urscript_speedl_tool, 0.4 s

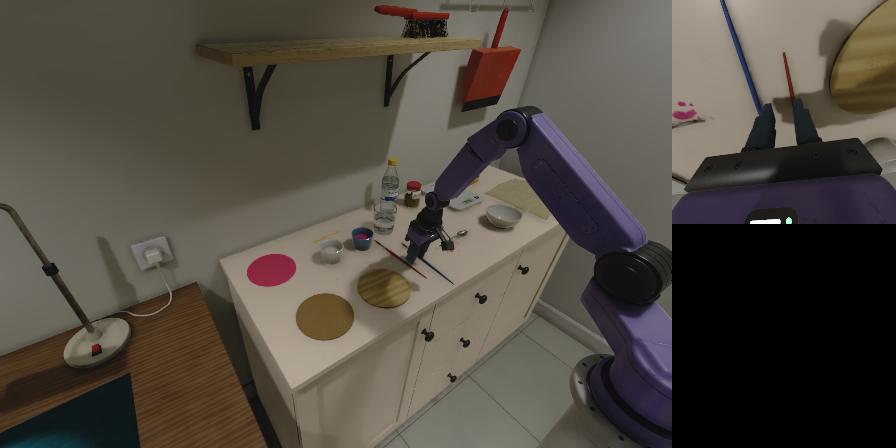R 240 610 738, -10 99 14, -82 0 -57, 28. Camera 646, 0 55 83, 100 0 0

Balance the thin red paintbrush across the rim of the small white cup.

speedl(in_tool([-0.023, 0.006, 0.002, 0.00, 0.00, -0.02]), a=5)
rq_move(179)
